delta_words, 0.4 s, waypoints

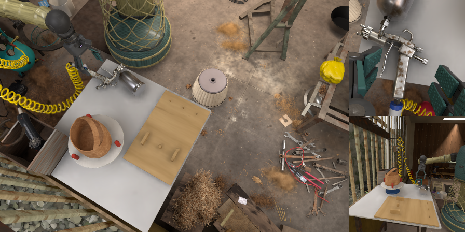R -374 943 604, 30 93 -24, -56 -3 -83, 82. Base. Camera 1054, 0 94 35, 100 0 0

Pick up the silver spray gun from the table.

R left 1 down 28 away 13 tipaway 4 ccw 6 tipleft 3 B500500500
